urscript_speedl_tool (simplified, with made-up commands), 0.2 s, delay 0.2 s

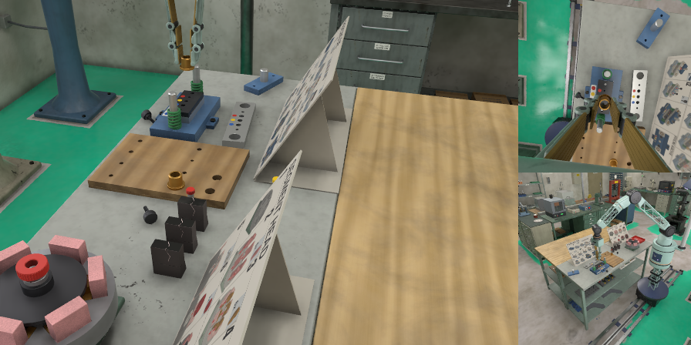R -173 481 1245, -1 100 -2, 97 1 -23, 28. Base. Camera 1515, 1 56 83, 100 -2 0

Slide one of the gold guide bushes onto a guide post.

speedl(in_tool([0.095, -0.004, 0.028, 0.00, 0.00, 0.00]), a=5)
rq_move(229)
set_base([0.000, 0.000, 0.00])
